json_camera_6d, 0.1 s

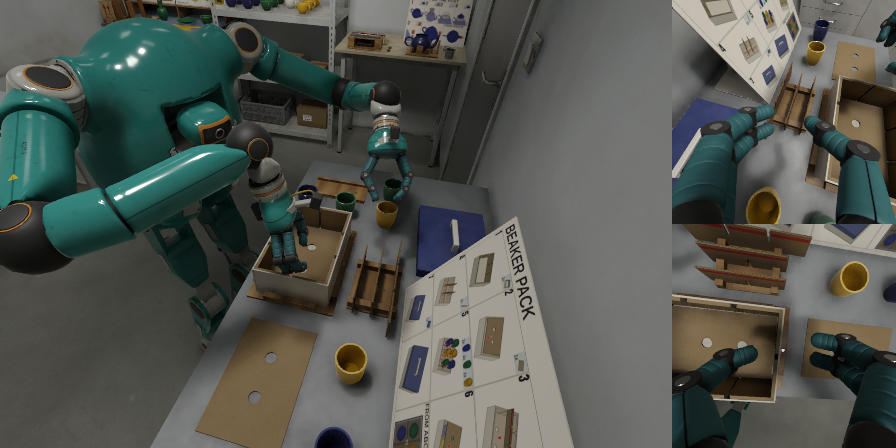R -67 62 658, 29 78 55, -8 59 -80, 53, tips 0 -36 133, 12 35 134, -12 35 134. L 120 -67 766, 2 99 -14, -100 2 -3, 33, tips 0 31 146, 12 -19 147, -12 -19 147. Base. Camera 645, 3 -74 -67
{"right": {"position": [-0.067, 0.062, 0.658], "rotation": [0.955, -0.184, -0.234, -0.082, 0.595, -0.800], "gripper": 0.053, "thumb": [0.000, -0.036, 0.133], "index": [0.012, 0.035, 0.134], "middle": [-0.012, 0.035, 0.134]}, "left": {"position": [0.120, -0.067, 0.766], "rotation": [0.030, -0.136, -0.990, -0.999, 0.015, -0.032], "gripper": 0.033, "thumb": [0.000, 0.031, 0.146], "index": [0.012, -0.019, 0.147], "middle": [-0.012, -0.019, 0.147]}, "base": [0.000, 0.000, 0.000]}

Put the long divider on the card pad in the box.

{"right": {"position": [-0.071, 0.080, 0.605], "rotation": [0.949, -0.193, -0.251, -0.092, 0.590, -0.802], "gripper": 0.053, "thumb": [0.000, -0.036, 0.132], "index": [0.012, 0.034, 0.134], "middle": [-0.012, 0.035, 0.134]}, "left": {"position": [0.130, -0.017, 0.752], "rotation": [-0.032, -0.055, -0.998, -0.999, -0.032, 0.034], "gripper": 0.017, "thumb": [0.000, 0.018, 0.146], "index": [0.012, -0.015, 0.146], "middle": [-0.012, -0.015, 0.146]}, "base": [0.000, 0.000, 0.000]}
